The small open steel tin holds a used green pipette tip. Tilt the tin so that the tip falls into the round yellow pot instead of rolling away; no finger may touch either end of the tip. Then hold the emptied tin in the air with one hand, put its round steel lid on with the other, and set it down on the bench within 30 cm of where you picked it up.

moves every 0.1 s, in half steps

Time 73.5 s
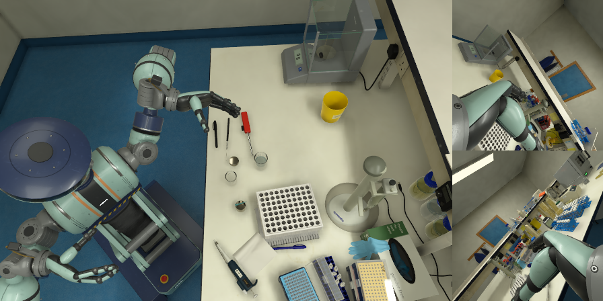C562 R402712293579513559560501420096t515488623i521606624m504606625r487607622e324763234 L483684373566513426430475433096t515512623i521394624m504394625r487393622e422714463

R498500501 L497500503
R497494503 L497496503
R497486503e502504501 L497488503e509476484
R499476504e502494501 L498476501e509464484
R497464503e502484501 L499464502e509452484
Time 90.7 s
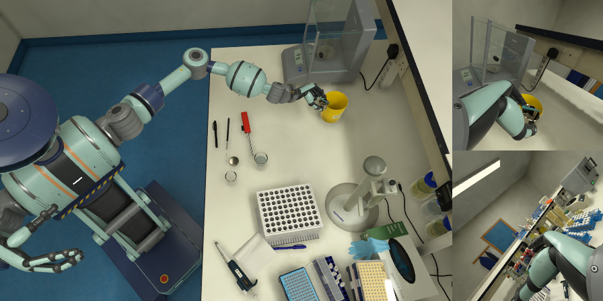C562 R402663292579513559560501420096t515488623i521606624m504606625r487607622e323713234 L578764442570560463453500412019t515476624i514429625m506455563r490457556e453723465

L543496559498506499500
L534496546500504500500
L525496537500502500500
L515496525500502500500
L510496515
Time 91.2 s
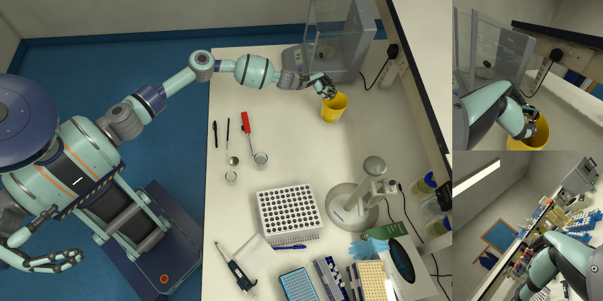C562 R402663292579513559560502420096t515488623i521606624m504606625r487607622e323713234 L587764454569560459449500414019t515476624i514429625m506455563r490457556e458721460

L502498509
hold
hold
hold
hold
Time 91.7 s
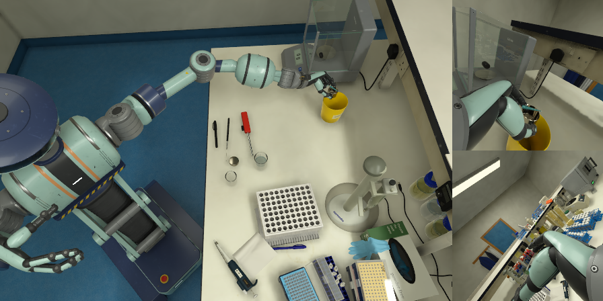C562 R402663292579513559560502420096t515488623i521606624m504606625r487607622e323713234 L588764455569560459449500414019t515476624i514429625m506455563r490457556e459720459

hold
L496498499
hold
hold
hold
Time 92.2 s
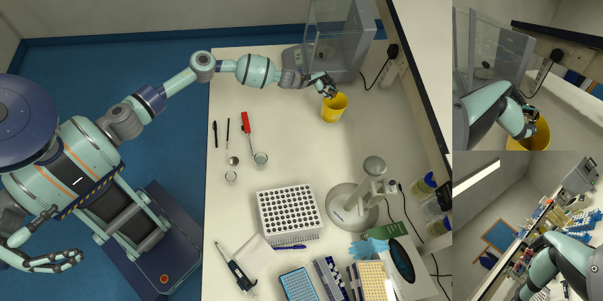C562 R402663292579513559560502420096t515488623i521606624m504606625r487607622e323713234 L588764454569560460449500414019t515476624i514429625m506455563r490457556e459720459

L498496501505500504500
L497492503512502510500
L495488503521504521500
L493486502531504530500
L496484501540506535500
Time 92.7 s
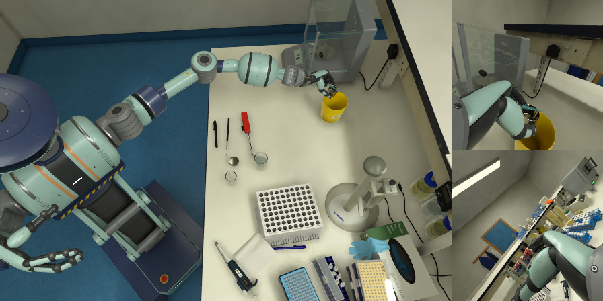C562 R402663292579513559560502420096t515488623i521606624m504606625r487607622e323713234 L587763455559575468447506415019t515476624i514429625m506455563r490457556e461719457

L496484501547508539500
L498486501552510536500
L498488499555514531500e552478417
L500490500559518526500e544482421
L500488500558520522500
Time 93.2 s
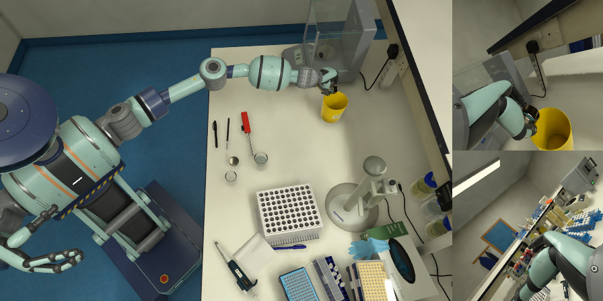C562 R402663292579513559560502420096t515488623i521606624m504606625r487607622e323713234 L587761456530595506433526430019t515476624i514429625m506455563r490457556e471714444

L499494498559518520500
L500498494560520516500t501474492
L500502492561520514500
L498504493561520512500
L497502491562520510500
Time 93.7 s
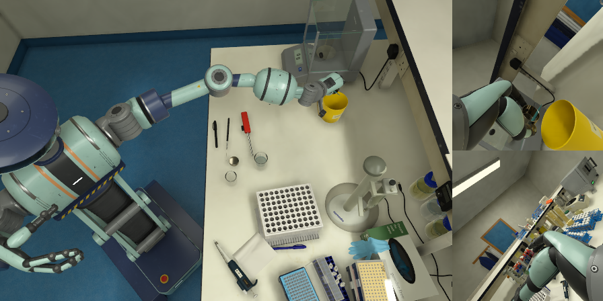C562 R402663292579513559560502420096t515488623i521606624m504606625r487607622e323713234 L589760457522582552418545464019t514476624i514429625m506455563r490457556e475715436

L497502491564518511500
L498502487564514511500
Re504518499 L496500484562510510500e523534436
L496500484558508509500
L493500488550506509500
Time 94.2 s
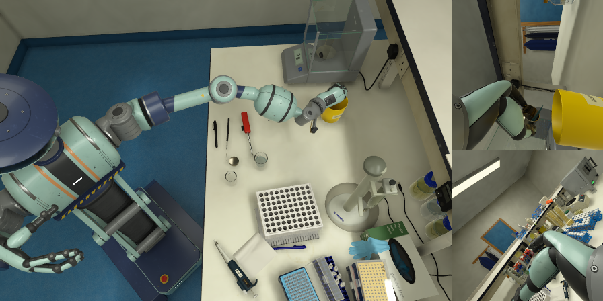C562 R402663292579513559560502420096t515488623i521606624m504606625r487607622e324714234 L590760454524543587411546502019t513476624i514429625m506455563r490457556e478719429

L493496494536504506500
L492494498522504502500
L492496500510502501500
hold
hold
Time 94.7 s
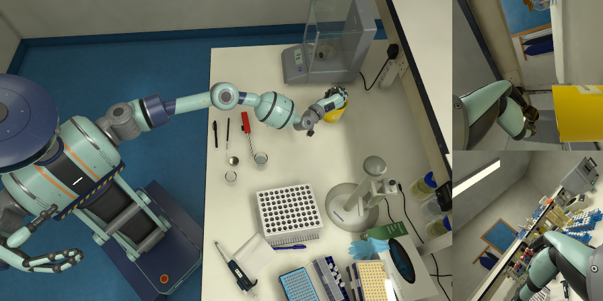C562 R402663292579513559560501420096t515488623i521606624m504606625r487607622e324714234 L590760453526527593410542513019t513476624i514429625m506455563r490457556e479721426

L493496504500500500500
hold
Lt504474492
hold
hold
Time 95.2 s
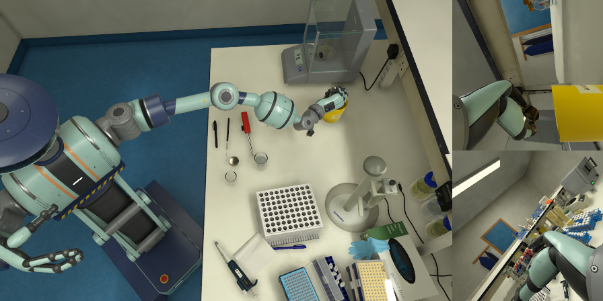C562 R402663292579513559560502420096t515488623i521606624m504606625r487607622e324714234 L590760453526527593410542513019t514476624i514429625m506455563r490457556e479721426

hold
L493494504
hold
hold
hold
L491492502494498498500
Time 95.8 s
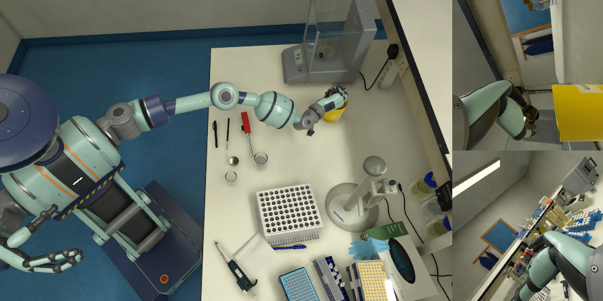C562 R402663292579513559560502420096t515488623i521606624m504606625r487607622e324714234 L590760453526527593410542512019t515476624i514429625m506455563r490457556e479721426

L487490500484496497500
L482486499470492495500
L478480498457490491500
L475476499443486489500
L473474498435484487500
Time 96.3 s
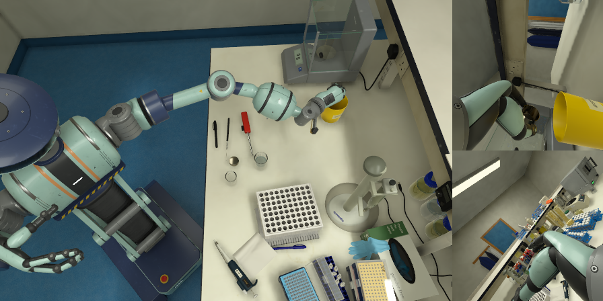C562 R402663292579513559560502420096t515488623i521606624m504606625r487607622e324714234 L587757451521559578414549487019t515476624i514429625m506455563r490457556e476716433

L471474498431484488500
L471478498431484488500
L469480493431484486500
L463484483436484485500
L455490468441486482500
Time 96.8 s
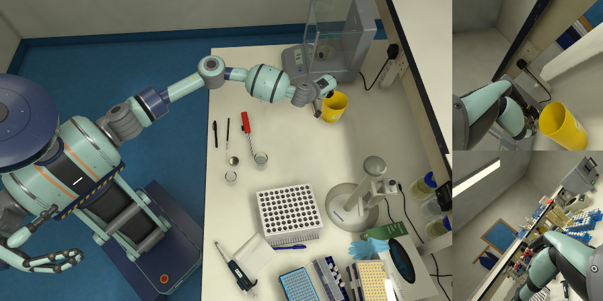C562 R402663292579513559560502420096t515488623i521606624m504606625r487607622e324714234 L579754446524591533425539447019t515476624i514429625m506455563r490457556e469714447

L450498452444488479500
L440506434449488474500
L434512420452488473500
L432516413454488474500
L433516411454488474500
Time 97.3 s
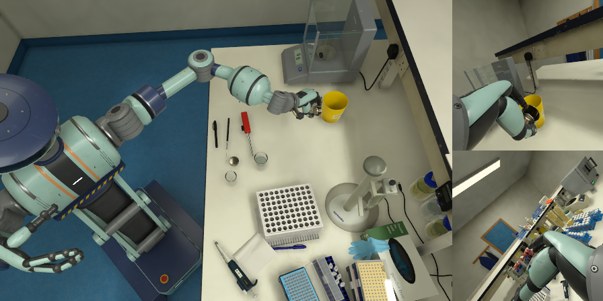C562 R402663292579513559560502420096t515488623i521606624m504606625r487607622e324714234 L564755425545589494440525424019t515476624i514429625m506455563r490457556e459720460

L433518409454490472500
L431520409454490472500
L431520411455490474500
L431518411459490475500
L425518409466490480500
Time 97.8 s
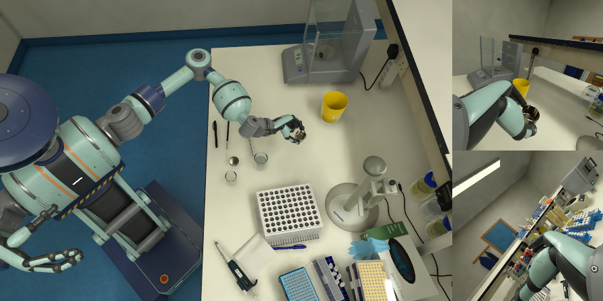C562 R402663292579513559560502420096t515488623i521606624m504606625r487607622e324714234 L547759399567567468452507413019t515476624i514429625m506455563r490457556e455721463

L420516410473492486500
L414516412484492491500
L409516414493492496500
L406516416498492499500
L405516413500492500500
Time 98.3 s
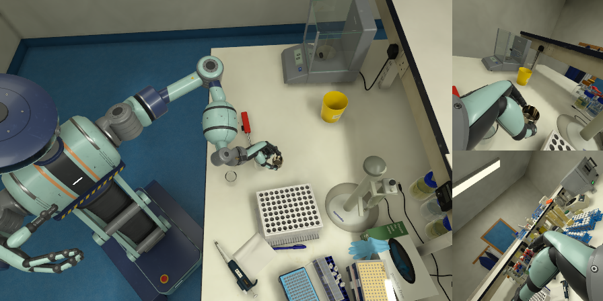C562 R402663292579513559560502420096t515488623i521606624m504606625r487607622e324714234 L524764376573560467459500409019t515476624i514429625m506455563r490457556e466719451

L405516413500492500500
L405518413499494502500
Re503518497 L407524418499494502500e558452334
L410532423e545426313
L419536436501494498500e526442316
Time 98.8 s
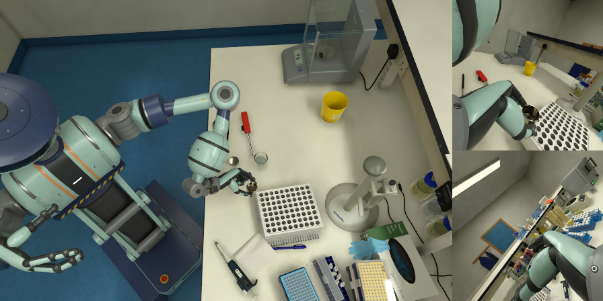C562 R402663292579513559560501420096t515488623i521606624m504606625r487607622e324713234 L500771354574560470463499407019t515476624i514429625m506455563r490457556e481711416

L426556447e509484336
L444566463e500522379
L459574477e497544412
L476570491
L486560498
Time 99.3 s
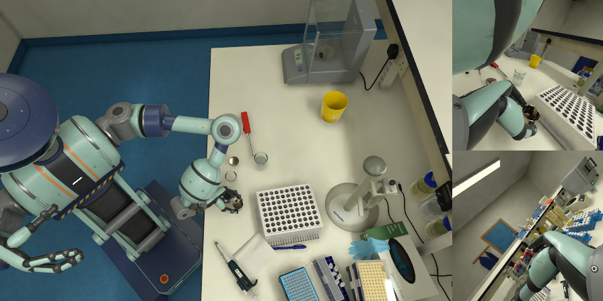C562 R402663292579513559560502420096t515488623i521606624m504606625r487607622e324713234 L489789346575560472465500406019t515476624i514429625m506455563r490457556e482716389

L492546500
L496532501
L498518501500500500500
L499510504
hold
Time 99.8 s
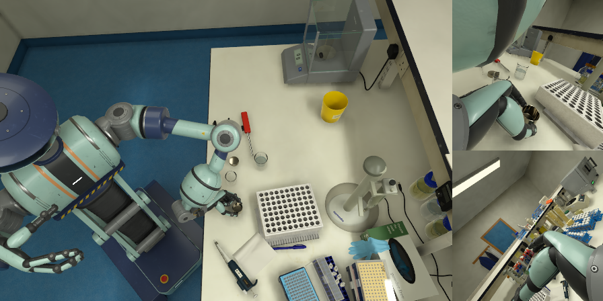C562 R402663292579513559560502420096t515488623i521606624m504606625r487607622e324713234 L489795346575560472465500406019t515476624i514429625m506455563r490457556e481721386

hold
L498498501
hold
L498500501
L498502501
L497506503
L497508503
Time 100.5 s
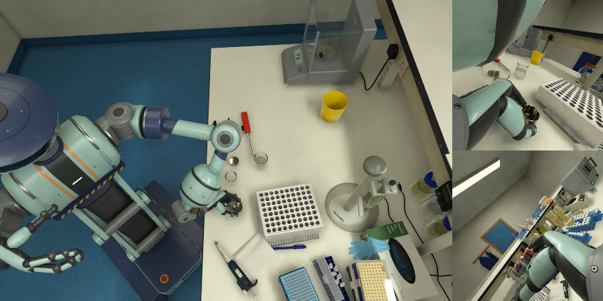C562 R402663292579513559560502420096t515488623i521606624m504606625r487607622e324713234 L489796346575560471465500406019t515476624i514429625m506455563r490457556e481722385

L498508501
L499508502
L499508502
R497500503 L498498501
hold
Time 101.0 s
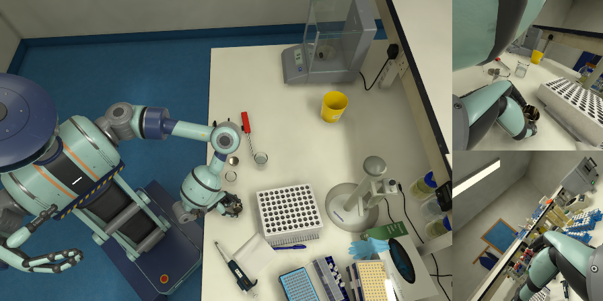C562 R402663292579513559560501420096t515488623i521606624m504606625r487607622e323714234 L489798345575560472465500406019t515476624i514430625m506455563r490457556e481723385

hold
L499498504
hold
hold
hold
Rm500497500
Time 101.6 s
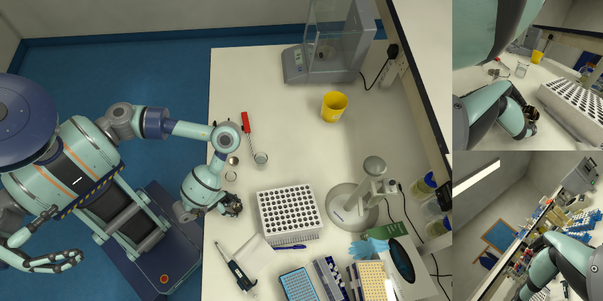C562 R402663292579513559560502420096t515488623i521606624m504606625r487607622e323714234 L489798346575560471465500406019t515476624i514430625m506455563r490457556e481723385

Ri498500500m500480498r500487501
Ri496500500m500453483r500460494
Ri495500500m502444459r502439468
Rm503460454r503449451
Ri498500500m502484467r503476453
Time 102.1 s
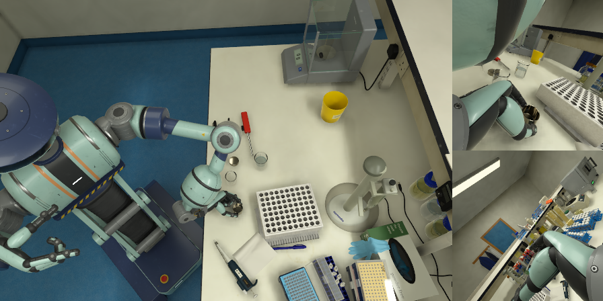C562 R402663292579513559560502420071t515488623i516604624m506544582r490541583e323714234 L489798346575560471465500406019t515476624i514430625m506455563r490457556e481723385

Lt501474492
Rm500500496
Rt500501500i500499500r500500497 Lt501476493i504525492
Rt500504501i500496501 Lt501489498i502511498
Rt500507501i500493501 Lt501500500i500500501
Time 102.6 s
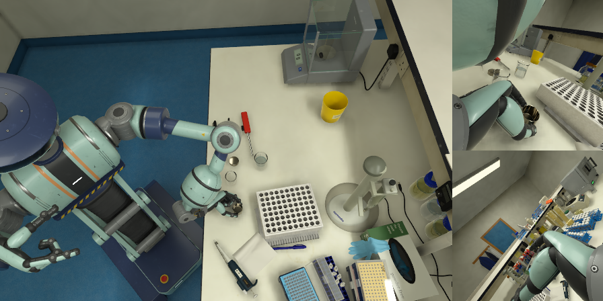C562 R402663292579513559560502420068t515490624i516602625m506544575r490540566e323714234 L489797346575560471465500406020t514476624i514429625m506455563r490457556e481723385

Rt500509501i500491501 Lt501500500i500499500
Rt500510501i500490501 Lt501501500
Rt499511500i499490500 Li500500499
Rt499511500i499489500 Lt500502500i500499500
Rt500511500i500489500 Lt500506500i500495500m500501502r500501502
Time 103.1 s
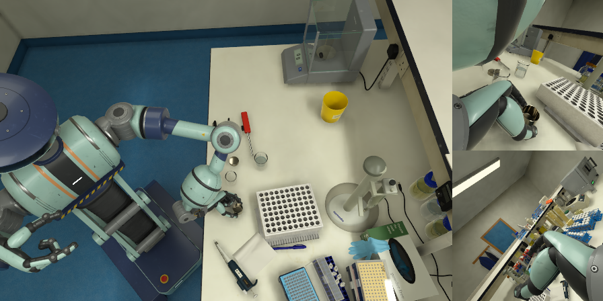C562 R402663292579513559560502420043t515506624i515586625m506544575r490540566e323714234 L489798346575560472465500406023t514479624i514426625m506455563r490457556e481723385

Rt500502500i500498500 Lt500510500i500491500m500501505r500501505
Rt501512499i501488499m500500498r500500498 Lt501508500i501493500m500502507r500503506
Rt500500499i500498500m500500499r499500500 Lt501504500i501497500m500501507r500502506
Rt500503500r500500501 Lm500500506r500501505
Rm500500501r500500501 Lr500500504
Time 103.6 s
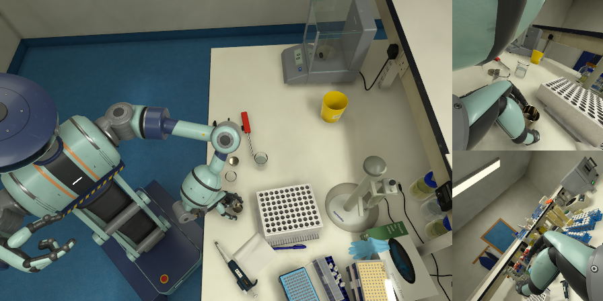C562 R402663292579513559560502420034t515513624i515580626m506544573r490540566e323714234 L489798346575560471465500406034t515487624i515419625m506457573r490460564e481723385

R503502503
R513510506498498501500 Lt500499500m500500501
R531524509497496503500
R547538512495494503500
R567554514493490504500 L497494503
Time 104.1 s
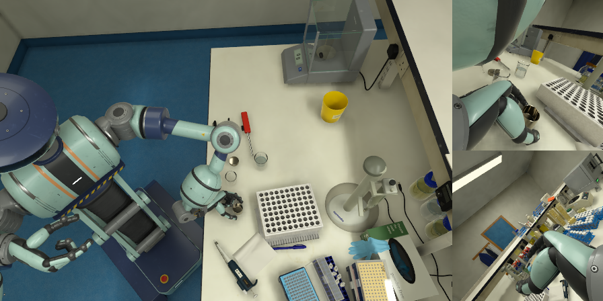C562 R410670294577516562563500422034t515513624i515580626m506544574r490540566e327717234 L489797346575560471465500406034t515487624i515419625m506456574r490460566e481723385

R581566516492488506500 L495488503
R589572518491488508500 L491478503
R592578519489488507500 L486468506
R587580524489486507500 L483454508e501464490
R581584528489486507500 L483442509e496446484
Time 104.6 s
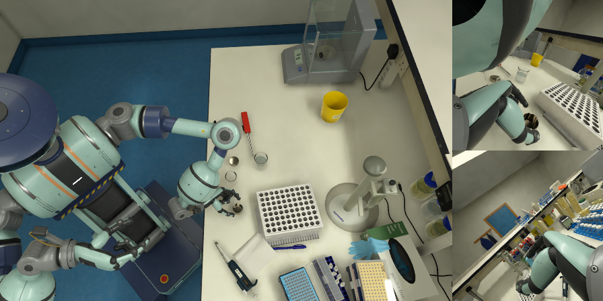C562 R434691298567527569572498430034t515513624i515580626m506544574r490540566e340731238 L486789347575560471464499407034t515487624i515419625m506456574r490460566e481718386

R576588533489486507500 L483434516503500503500e499438502
R570594538489486507500 L485434529505498510500e500442527
R564594544489488507500 L495446553506498521500
R563598548489488507500 L502460578510496530500
R562598550489486507500 L508476600515496540500
